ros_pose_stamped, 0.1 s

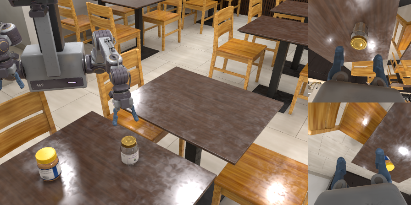R 345 -129 1022, 0 0 -100, 0 100 0, 72. L 539 322 931, 31 6 -95, -18 98 0, 72. Base. Camera 1436 287 1591, -83 14 -54, 17 99 0
right_pose: {position: {x: 0.3446, y: -0.1290, z: 1.0216}, orientation: {x: 0.000, y: 1.000, z: 0.000, w: 0.001}}
right_gripper: {position: 0.0720}
left_pose: {position: {x: 0.5386, y: 0.3223, z: 0.9310}, orientation: {x: -0.091, y: 0.983, z: 0.015, w: 0.161}}
left_gripper: {position: 0.0720}
base: {forward: 0.0000, left: 0.0000, turn_left: 0.000}

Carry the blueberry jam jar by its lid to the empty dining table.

right_pose: {position: {x: 0.3446, y: -0.1289, z: 1.0216}, orientation: {x: 0.000, y: 1.000, z: 0.000, w: 0.001}}
left_pose: {position: {x: 0.5518, y: 0.3250, z: 0.9098}, orientation: {x: -0.098, y: 0.979, z: 0.017, w: 0.180}}
base: {forward: -0.0001, left: 0.0000, turn_left: 0.000}
